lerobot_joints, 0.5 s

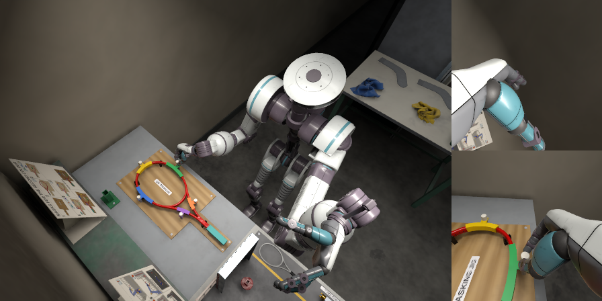R joints 0 12 11 134 -28 -105 97, 430 -465 97, 43 -12 -89, -27 -96 0, 5, tips 23 41 153, 24 75 155, 9 56 78. L joints 87 12 14 107 25 -100 101, 714 324 905, 69 -71 16, -71 -63 31, 119, tips 21 14 152, 30 -130 154, 6 -130 154. Torso joints 549. Base. Camera 961 321 1596, -44 -35 -83, -68 73 5
{"right_j1.pos": -0.5, "right_j2.pos": 12.3, "right_j3.pos": 10.7, "right_j4.pos": 134.2, "right_j5.pos": -27.8, "right_j6.pos": -104.9, "right_j7.pos": 96.8, "right_grip.pos": 4, "right_thumb_x.pos": 22.9, "right_thumb_y.pos": 40.5, "right_thumb_z.pos": 152.6, "right_index_x.pos": 23.7, "right_index_y.pos": 75.1, "right_index_z.pos": 154.8, "right_middle_x.pos": 9.2, "right_middle_y.pos": 55.9, "right_middle_z.pos": 78.1, "left_j1.pos": 86.8, "left_j2.pos": 11.6, "left_j3.pos": 14.0, "left_j4.pos": 107.1, "left_j5.pos": 24.5, "left_j6.pos": -100.2, "left_j7.pos": 101.3, "left_grip.pos": 100, "left_thumb_x.pos": 21.4, "left_thumb_y.pos": 13.5, "left_thumb_z.pos": 151.9, "left_index_x.pos": 29.9, "left_index_y.pos": -129.6, "left_index_z.pos": 153.6, "left_middle_x.pos": 5.8, "left_middle_y.pos": -130.1, "left_middle_z.pos": 154.5, "t1.pos": 549.5, "forward.pos": 0.0, "left.pos": 0.0, "turn_left.pos": 0.0}

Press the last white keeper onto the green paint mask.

{"right_j1.pos": -1.3, "right_j2.pos": 11.4, "right_j3.pos": 10.5, "right_j4.pos": 132.7, "right_j5.pos": -28.5, "right_j6.pos": -102.9, "right_j7.pos": 98.1, "right_grip.pos": 0, "right_thumb_x.pos": 21.9, "right_thumb_y.pos": 47.5, "right_thumb_z.pos": 150.6, "right_index_x.pos": 24.8, "right_index_y.pos": 66.6, "right_index_z.pos": 152.5, "right_middle_x.pos": 9.1, "right_middle_y.pos": 55.8, "right_middle_z.pos": 77.8, "left_j1.pos": 86.8, "left_j2.pos": 11.6, "left_j3.pos": 14.0, "left_j4.pos": 107.0, "left_j5.pos": 24.5, "left_j6.pos": -100.2, "left_j7.pos": 101.3, "left_grip.pos": 100, "left_thumb_x.pos": 21.3, "left_thumb_y.pos": 13.5, "left_thumb_z.pos": 151.9, "left_index_x.pos": 29.9, "left_index_y.pos": -129.5, "left_index_z.pos": 153.6, "left_middle_x.pos": 5.8, "left_middle_y.pos": -130.0, "left_middle_z.pos": 154.5, "t1.pos": 549.4, "forward.pos": 0.0, "left.pos": 0.0, "turn_left.pos": 0.0}
